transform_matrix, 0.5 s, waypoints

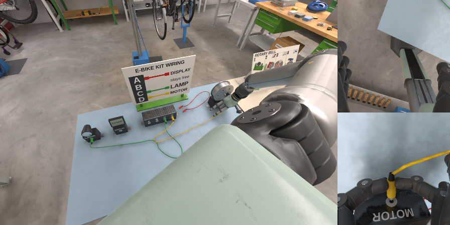R 317 -691 28, 24 9 -97, 22 97 14, 6, tips 0 -15 128, 23 79 145, 0 8 131, -23 78 145. L 382 249 517, 0 0 -100, 0 -100 0, 126, tips 0 76 145, 23 -74 147, 0 -74 147, -23 -74 147. Base. Head -38 54. Camera 111 -48 762, 46 -37 -81, -62 -78 0
right matrix: -0.946 0.218 0.240 0.317 0.244 0.966 0.086 -0.691 -0.213 0.140 -0.967 0.028; gripper: 0.006; thumb: 0.000 -0.015 0.128; index: 0.023 0.079 0.145; middle: 0.000 0.008 0.131; ring: -0.023 0.078 0.145
left matrix: 1.000 0.001 -0.002 0.382 0.001 -1.000 0.001 0.249 -0.002 -0.001 -1.000 0.517; gripper: 0.126; thumb: 0.000 0.076 0.145; index: 0.023 -0.074 0.147; middle: 0.000 -0.074 0.147; ring: -0.023 -0.074 0.147
base: 0.000 0.000 0.000
head: -0.671 0.941

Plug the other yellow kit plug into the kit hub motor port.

right matrix: -0.945 0.217 0.244 0.326 0.243 0.966 0.085 -0.695 -0.217 0.140 -0.966 0.030; gripper: 0.000; thumb: 0.000 -0.001 0.119; index: 0.023 0.078 0.145; middle: 0.000 -0.015 0.114
left matrix: 1.000 0.001 -0.002 0.382 0.001 -1.000 0.002 0.249 -0.002 -0.002 -1.000 0.518
